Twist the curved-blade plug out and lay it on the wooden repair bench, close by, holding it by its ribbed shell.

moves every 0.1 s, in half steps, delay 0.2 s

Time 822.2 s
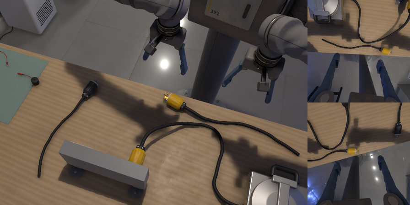C560 R516689394500600500410500543124e452640445 L579685365500600500409500542124e657639344

hold
R495504488498500499500
R487510470496498499460
R476518442492498498500
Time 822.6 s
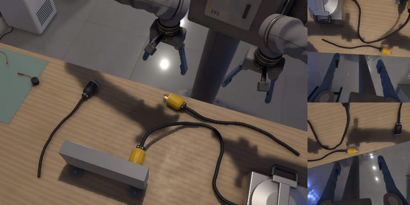C560 R516689394500600500410500543124e452640445 L579685365500600500409500542124e657639344

R465526419488496499500
R457532402484496498500
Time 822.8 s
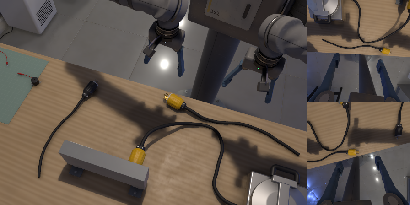C560 R515690391501600499409501542095e452640445 L579685365500600500409500542124e657639344

R453534393482496497500
R452534390480496497500
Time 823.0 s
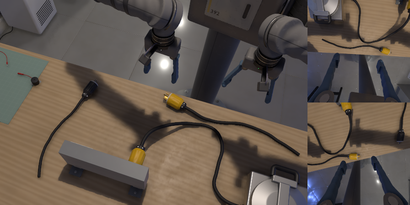C560 R511692383501600495409503541084e452642444 L579685365500600500409500542124e657639344

R453534388480494497500e506538479
R454534389480494499500e508540477
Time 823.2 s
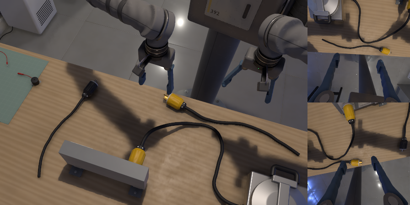C560 R506696371503599489408507540084e452645442 L579685365500600500409500542124e657639344

R453534388480494499500e511540474
R454536389480496499500
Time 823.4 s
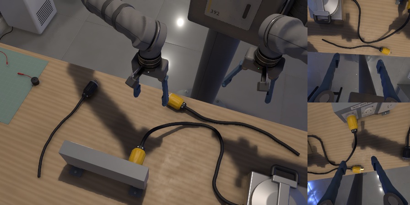C560 R503698364504599485408509538084e453647441 L579685365500600500409500542124e657639344

R456538391482496497500
R461546397482496497500
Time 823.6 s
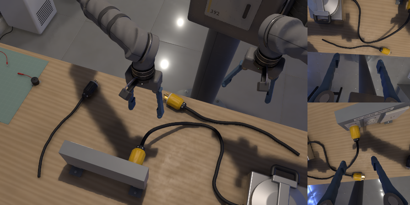C560 R498702352505598479407513535084e454652438 L579685365500600500409500542124e657639344

R467556405484496498500
R477570422488498499500
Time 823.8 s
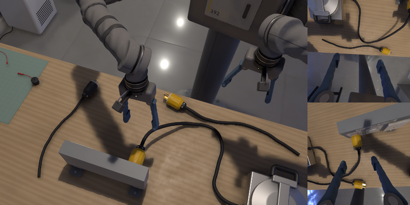C560 R495705344506597475407514534084e455653436 L579685365500600500409500542124e657639344

R489582437492498500500
R499586454
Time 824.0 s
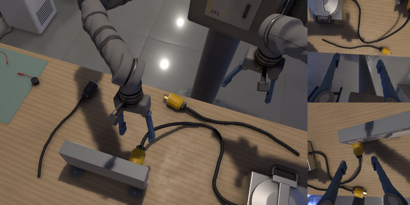C560 R492712335507595471407517532084e458659431 L579685365500600500409500542124e657639344

R505584466496500501500
R507572475
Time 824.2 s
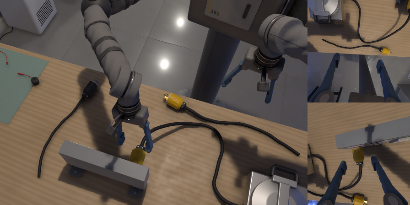C560 R491718331508595470407517531084e459661430 L579685365500600500409500542124e657639344

R505556481e513540489
R504536486
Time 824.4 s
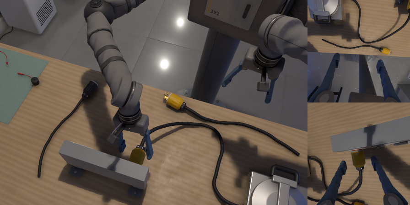C560 R492725328507595469407517531084e461665428 L579685365500600500409500542124e657639344

hold
hold
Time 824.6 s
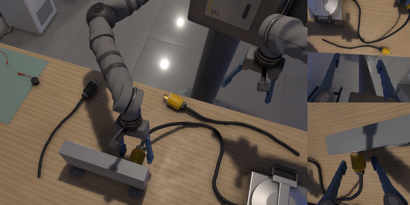C560 R492730326507595469407517531084e463670426 L579685365500600500409500542124e657639344

hold
R501504498500500500460
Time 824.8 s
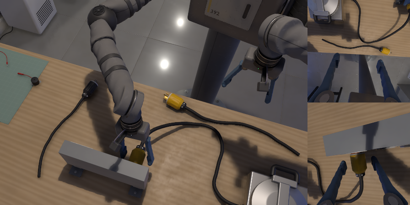C560 R492731326507595469407517531084e463671426 L579685365500600500409500542124e657639344

R501506498500500500460
R501506498500500500460
R501502498500500500460
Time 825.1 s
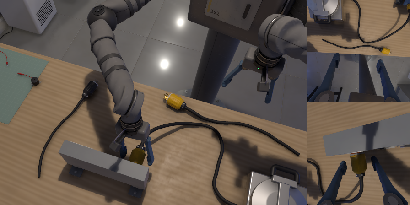C560 R492731326507595469407517531084e463671426 L579685365500600500409500542124e657639344

R500500500500500500475
hold
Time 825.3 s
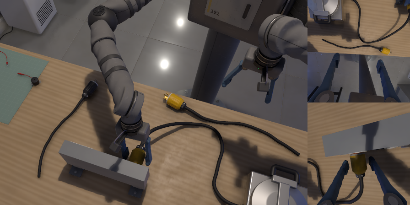C560 R492732326507595469407517531049e463671426 L579685365500600500409500542124e657639344

hold
hold
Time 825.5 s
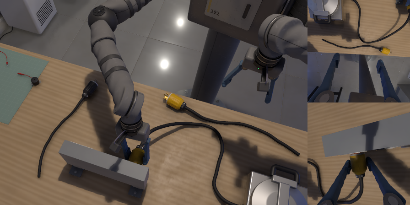C560 R492732326507595469407517531049e463671426 L579685365500600500409500542124e657639344

hold
hold
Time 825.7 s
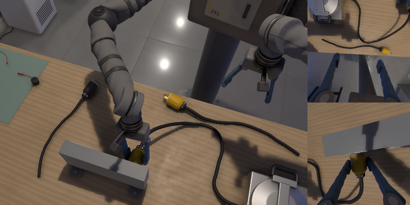C560 R492732326507595469407517531049e463671426 L579685365500600500409500542124e657639344

R500500500501500504500
R500500500505500514500
R500500500508500525500
R498500499513500537500
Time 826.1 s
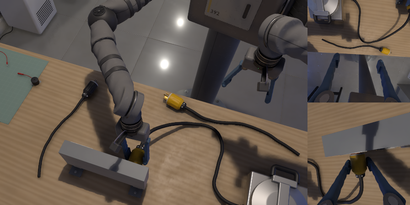C560 R492732326507595469407517531049e463671426 L579685365500600500409500542124e657639344

R498500499514500541500
R498500499514500543500
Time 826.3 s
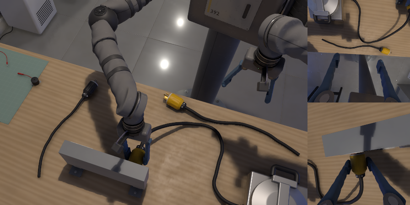C560 R492732326499596471406509532049e466667423 L579685365500600500409500542124e657639344

R498500499512500540500e553452454
R498500499510500534500e549456461
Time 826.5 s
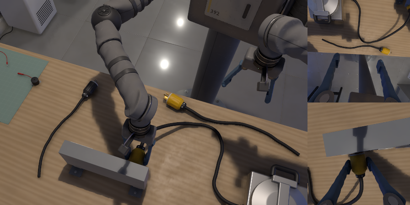C560 R492732326487596476405496532049e471663418 L579685365500600500409500542124e657639344

R498500499508500525500
R498498499
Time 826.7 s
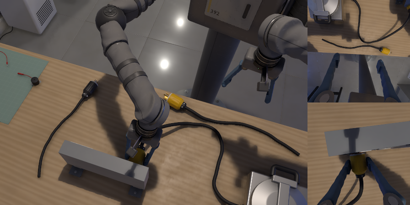C560 R492732326479595478406486532049e473661416 L579685365500600500409500542124e657639344

hold
hold
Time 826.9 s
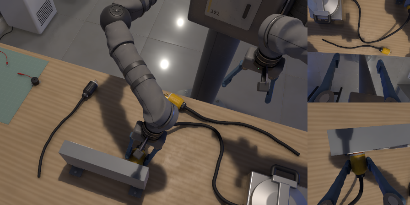C560 R492732326469593481408476531049e478657413 L579685365500600500409500542124e657639344

R500498506
R503500513
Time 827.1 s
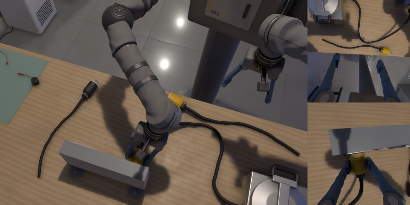C560 R492732326469593482408475531049e478657413 L579685365500600500409500542124e657639344

R507500522
R509500529
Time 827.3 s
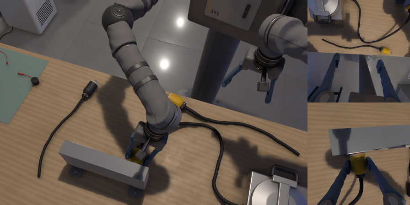C560 R492732326469593482408475531049e478657413 L579685365500600500409500542124e657639344

R514500541
R516502550
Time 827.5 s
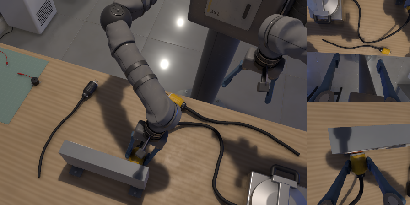C560 R492732327469593480408476531049e476657414 L579685365500600500409500542124e657639344

R508510548501504496500 L500500500
R502520546496510491500
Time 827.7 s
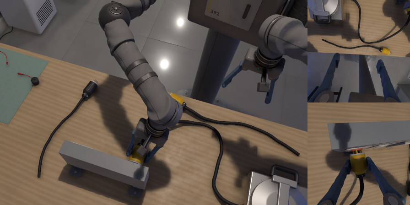C560 R493732330469593481408475531049e475656415 L579685365500600500409500542124e657639344

R489534541492520483500
R476546529489526479500
